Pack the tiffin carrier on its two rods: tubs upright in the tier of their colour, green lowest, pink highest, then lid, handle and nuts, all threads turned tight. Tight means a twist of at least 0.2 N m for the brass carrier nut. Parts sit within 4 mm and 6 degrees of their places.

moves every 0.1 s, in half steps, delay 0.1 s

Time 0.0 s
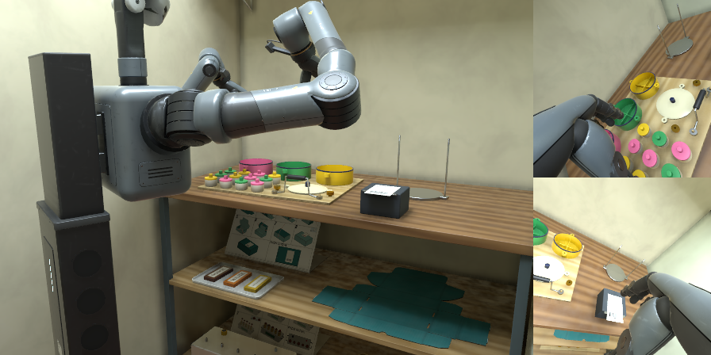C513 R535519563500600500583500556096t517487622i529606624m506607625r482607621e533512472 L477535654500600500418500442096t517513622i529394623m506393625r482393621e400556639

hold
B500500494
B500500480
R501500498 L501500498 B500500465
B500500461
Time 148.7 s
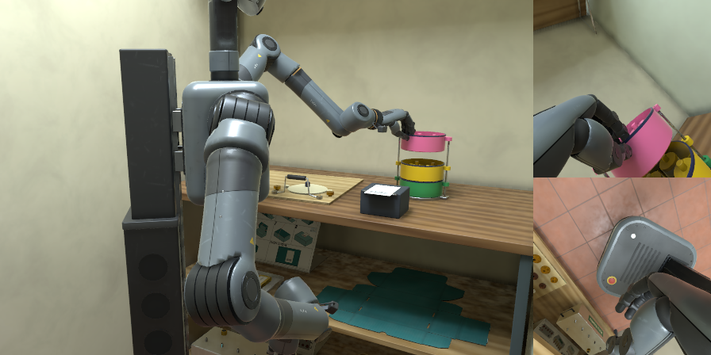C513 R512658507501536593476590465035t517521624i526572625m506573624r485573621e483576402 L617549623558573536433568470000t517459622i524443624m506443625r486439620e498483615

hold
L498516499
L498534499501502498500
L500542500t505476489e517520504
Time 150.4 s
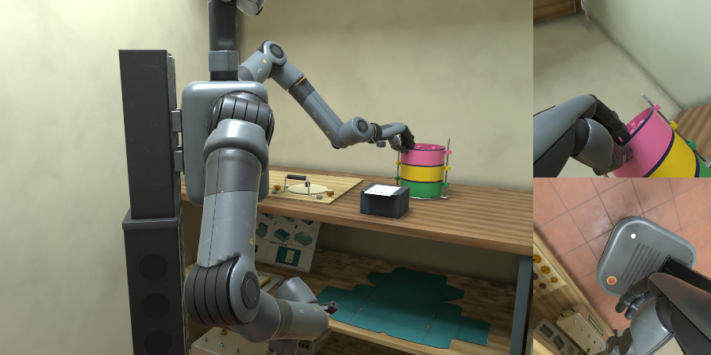C513 R512658507501536593476591465035t517521624i526572625m506573624r485573621e483576402 L617560623558573535432568471004t517461623i525440625m506441626r486438620e502488615

Lt500510500i501493499m500493498r499493500
Lt500512500i501492500m500493499r500495500
Li500495501m500496500r500499500
Lt499503501i500500501r500502500
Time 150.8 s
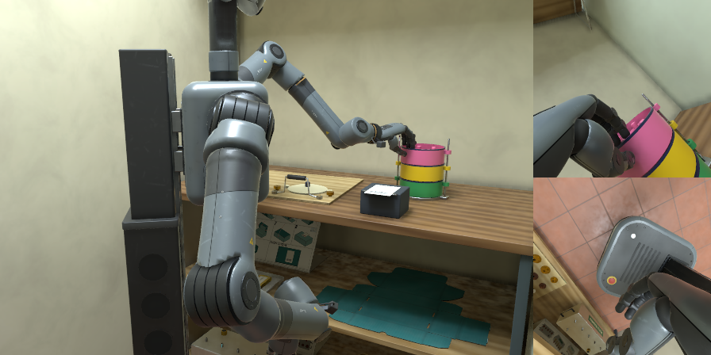C513 R512658507501536593476591465035t517521624i526572625m506573624r485573621e483576402 L617560623558573535432568471022t517472623i525433624m506434624r486432620e503488615

L501488498i500502500r500503500
L501470498m500501500
L500458500t500499500i500501500
L498456499
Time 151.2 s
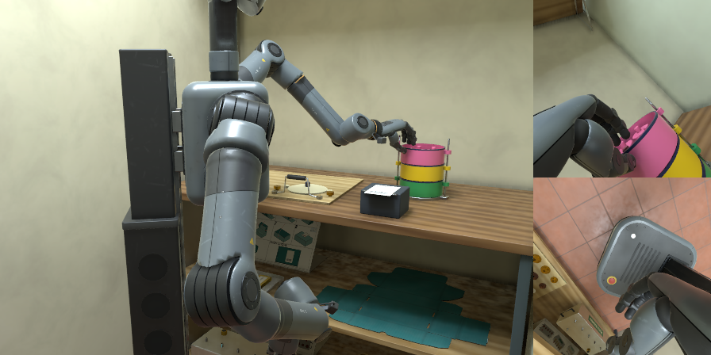C513 R512658507501536593476591465035t517521624i526572625m506573624r485573621e483576402 L617555623558573535432568471021t517472624i525435625m506435624r486435620e500486616

L500466500498500499500
hold
hold
hold
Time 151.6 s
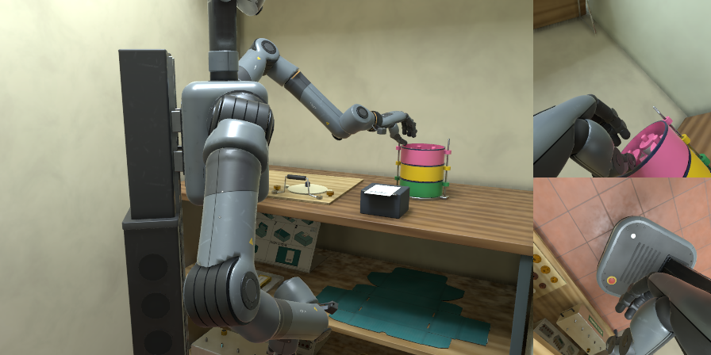C513 R512658507501536593476591465035t517521624i526572625m506573624r485573621e483576402 L617551623558573535433568471020t517471624i525435625m506435624r486435620e497485617

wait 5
Lt500501500i500498500m500501500
L500500500t500510502i501488502m500507496r500504498
Lt500524502i503474502m500520477r501517486
Lt500532500i503466499m500521460r502526465
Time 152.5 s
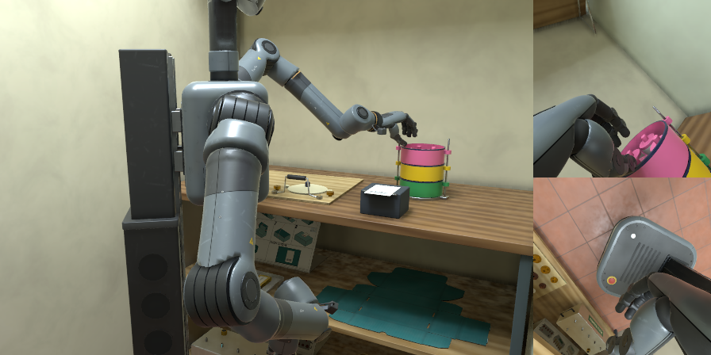C513 R512658507501536593476591465035t517521624i526572625m506573624r485573621e483576402 L617551623558573535433568471032t517482626i526422627m506445617r486442616e498485617

Lt500531496i502474497m500511461r501519454
Li501485497m500501475
Lm500499490
Lm500500496r500500495
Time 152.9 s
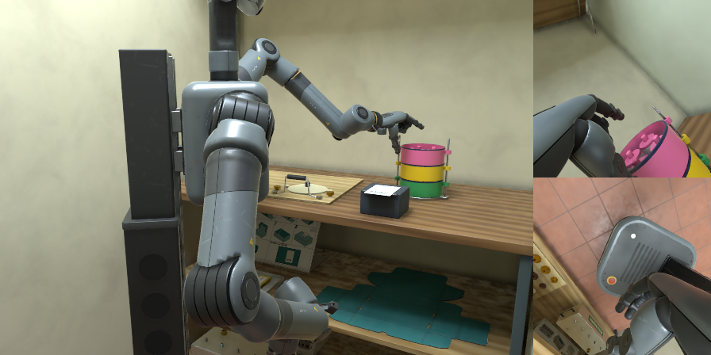C513 R512658507501536593476591465035t517521624i526572625m506573624r485573621e483576402 L617551623558573535433568471069t517511622i529396624m506456577r487461571e498485617

Lr500499496
hold
hold
L487488505t500496501i500501500
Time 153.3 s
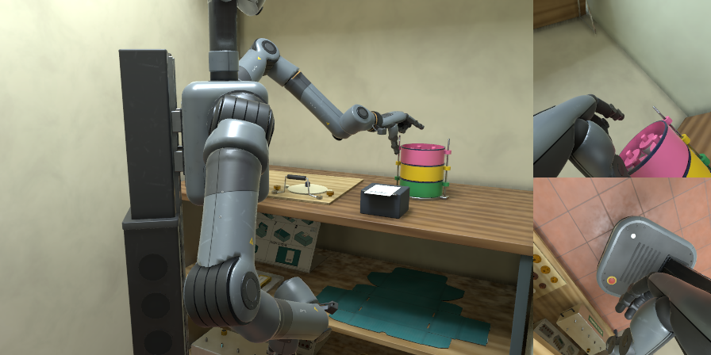C513 R512658507501536593476591465035t517521624i526572625m506573624r485573621e483576402 L617551623558573535433568471070t516512622i529396624m506456575r487460567e498485617

L476474508t500486502i499507501
L471472507t500482502i499511501
L476476508t500485501i499509499
L487486505t500487500
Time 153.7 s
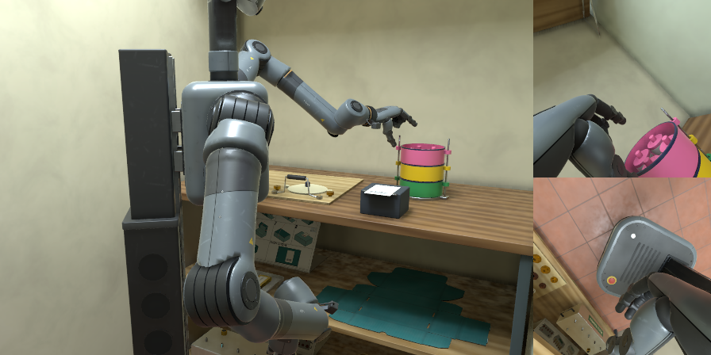C513 R512658507501536593476591465035t517521624i526572625m506573624r485573621e483576402 L611544625559573535433568471045t517494624i527410626m506456575r487460567e489486621

Lt500487500i499505499
Lt500485500i499509500
Lt500488500i499512500
Lt500492500i499511500
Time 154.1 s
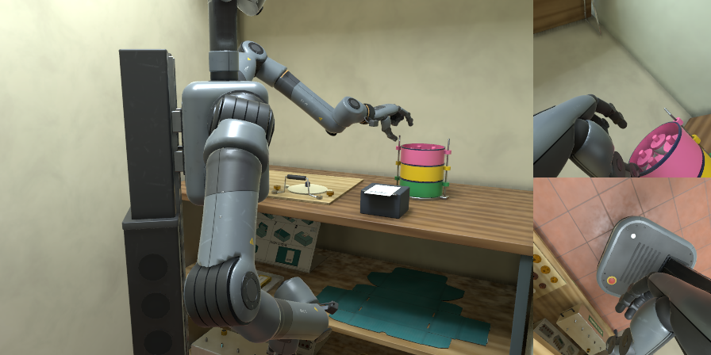C513 R512658507501536593476591465035t517521624i526572625m506573624r485573621e483576402 L611544625558573535433568471024t517479624i526421625m506456575r487460567e488487621

Lt500495500i499512500
Lt500501500i499505500
L500498500t500499500i499506500
R500494500e500494500 L500492500t501496499i500506499m500500499r500500499e500492500
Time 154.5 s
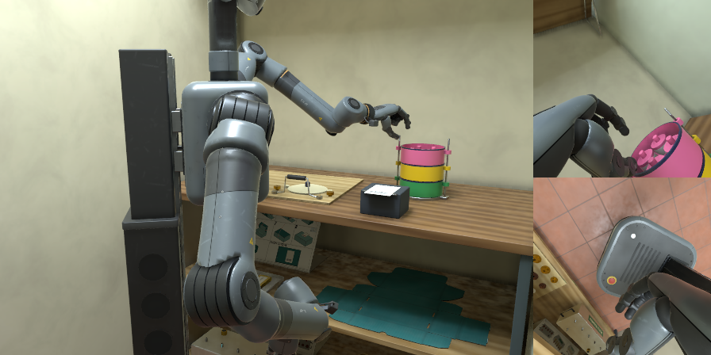C513 R512658507501536593476591465035t517521624i526572625m506573624r485573621e483576402 L611544625558573535433568471018t517477624i526429625m506456575r487460567e488487621

R500484500e500484500 L500484500t501500500i500502500m500500499e501482498
R500474500e500474500 L500476500t500494499i499507499e501474498
R500468500e500466500 L498468499t500501500i500500501m500500501e500466500
R500460500e500460500 L498460499i500499500r500500501e500460500
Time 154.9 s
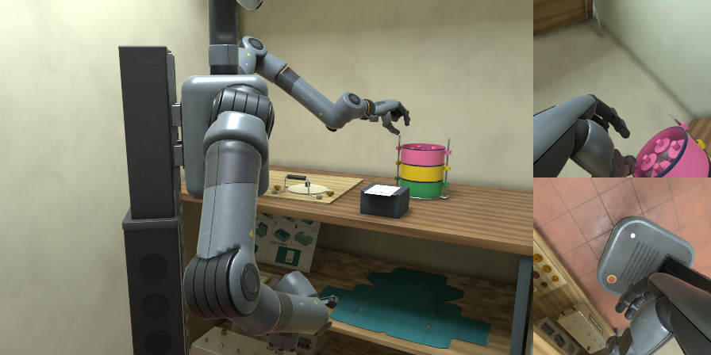C513 R512652507501536593476591465035t517521624i526572625m506573624r485573621e483571401 L611539625559573535433568471011t517473623i525435625m506456574r487460566e488481621

R500452500e499456497 L500452500e497458501
R498448499e498456496 L500448500e494458501
R498456499e499458497 L500454500e497460501
R500458500e500460500 L500456500e497460501
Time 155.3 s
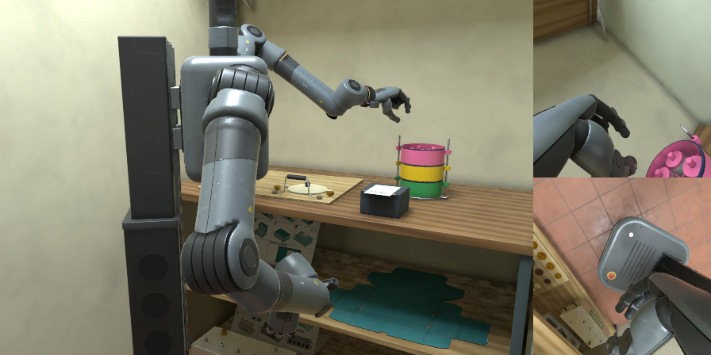C513 R512642507501536593476591465035t517521624i526572625m506573624r485573621e483562401 L611528625559573535433568471015t517475623i525432625m506456575r487460567e487472621

R502462501e502460501 L500462500e500460500
R500462500e502460501 L500462500e500460500
R500458500e500458500 L500458500e500460500
R500458500e498458499 L500456500e500458500
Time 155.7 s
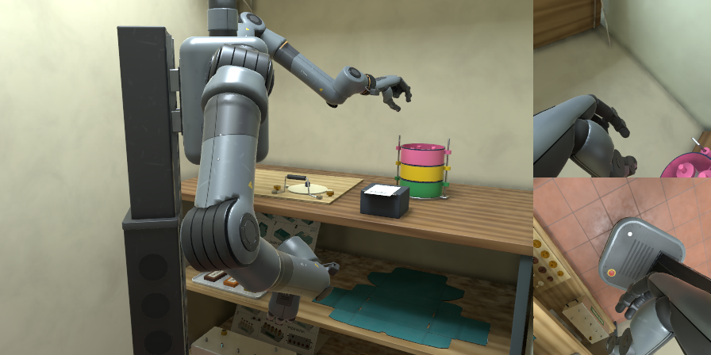C513 R512633507501536593476591465035t517521624i526572625m506573624r485573621e483553401 L611519625558573535433568471015t517475623i525432625m506456575r487460567e487463621

R500460500e500458500 L500460500e500458500
R500458500e500458500 L500458500e500458500
R500456500e500458500 L500456500e498458499
R500458500e500458500 L501458498e500458500
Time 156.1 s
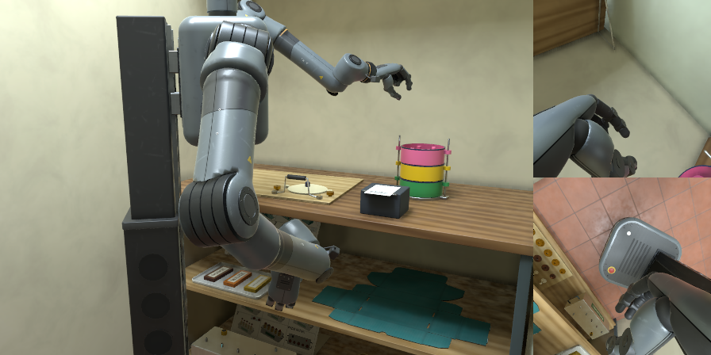C513 R512623507501536593476591465035t517521624i526572625m506573624r485573621e483543401 L611510625559573535433568471015t517475623i525432625m506456575r487460567e487454621

R500460500e500458500 L500460500e500458500
R500458500e500458500 L500458500e500458500
R500460500e500458500 L500460500e500458500
R498460499e500458500 L498460499e500458500
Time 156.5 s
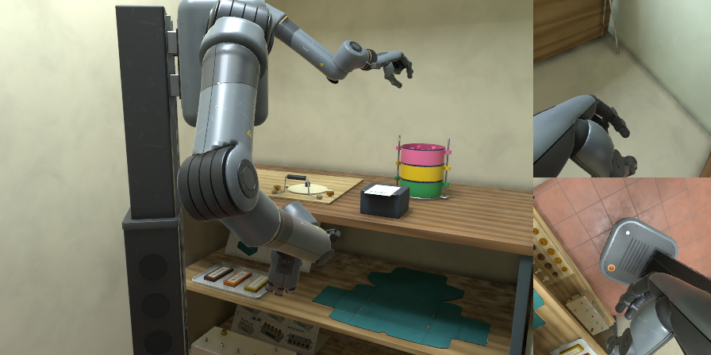C513 R512613507501536593476591465035t517521624i526572625m506573624r485573621e483534401 L611500625559573535433568471015t517475623i525432625m506456575r487460567e487445621

R500456500e500458500 L500456500e498458499
R500458500e500460500 L500458500e498458499
R500462500e500460500 L500460500e500460500
R500462500e500460500 L500462500e500460500
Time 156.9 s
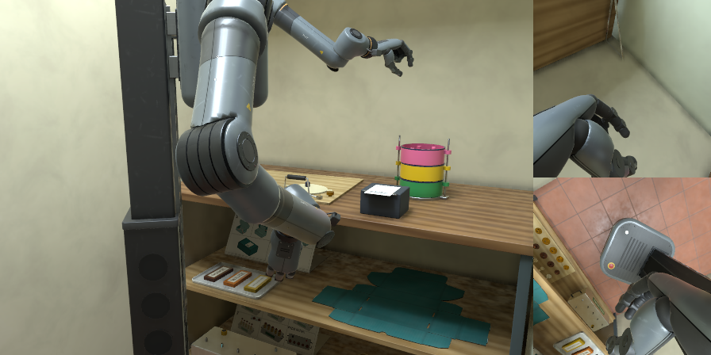C513 R512604507501536593476591465035t517521624i526572625m506573624r485573621e483525401 L611491625559573535433568471015t517475623i525432625m506456575r487460567e487436621

R500458500e500460500 L500460500e500460500
R500458500e500460500 L500458500e500460500
R500462500e500460500 L500460500e500460500
R500466500e501462503 L500466500e503460499
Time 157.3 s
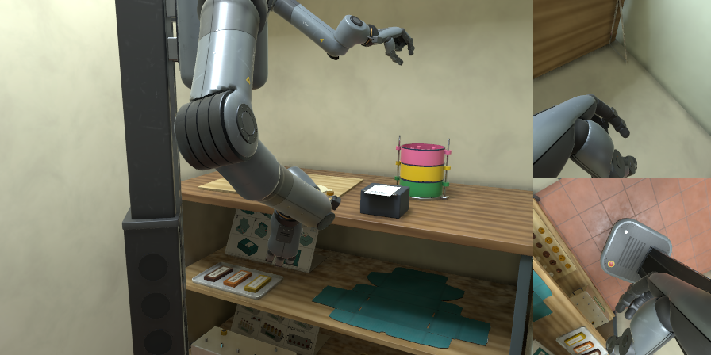C513 R512595507501536593476591465035t517521624i526572625m506573624r485573621e483516401 L611482625559573535433568471015t517475623i525432625m506456575r487460567e487427621

R500470500e499462504 L500470500e506460499
R500478500e501472503 L500478500e504468498
R500488500e502486501 L500488500e501484498
hold
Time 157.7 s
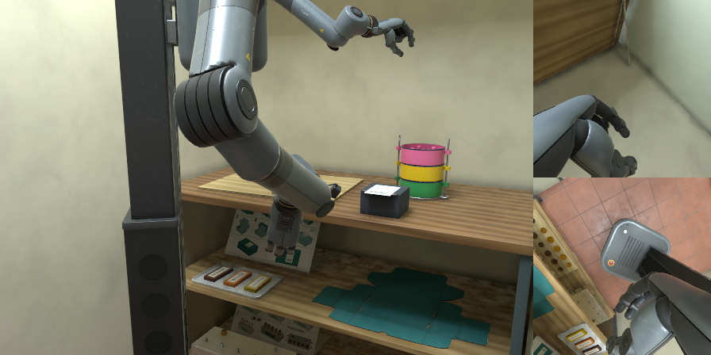C513 R512592507501536593476591465035t517521624i526572625m506573624r485573621e483510402 L611478625559573535433568471015t517475623i525432625m506456575r487460567e488420621

hold
hold
L499500502
L495500511499498502500
L486500527501494503500
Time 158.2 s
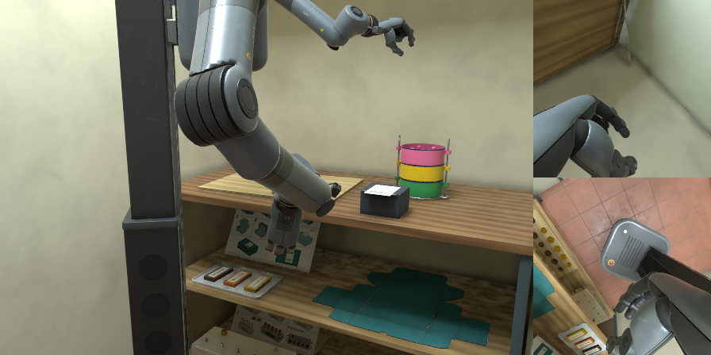C513 R512592507501536593476591465035t517521624i526572625m506573624r485573621e483510401 L611478626558574535432567470015t517475623i525432625m506456575r487460567e487421621

L478500543501492503500
L471504557502488504500
L463508572502486504500
L454514582501484506500
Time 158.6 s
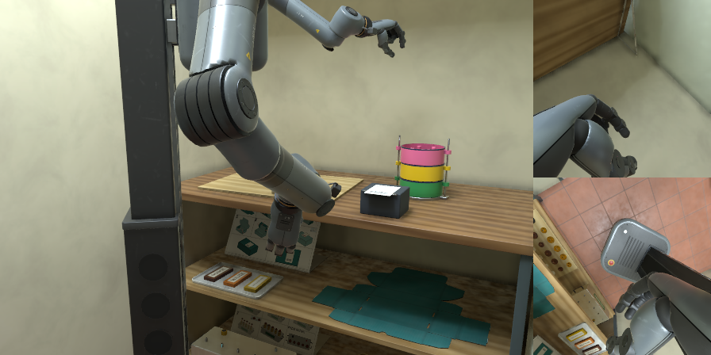C513 R512592507501536593476591465035t517521624i526572625m506573624r485573621e483510401 L604479639553574541433566465015t517475623i525432625m506456575r487460567e481425625

L443522587499482509500
L433534592498480513500
L424546591495480514500e437564518
L417558586494480515500e439566512
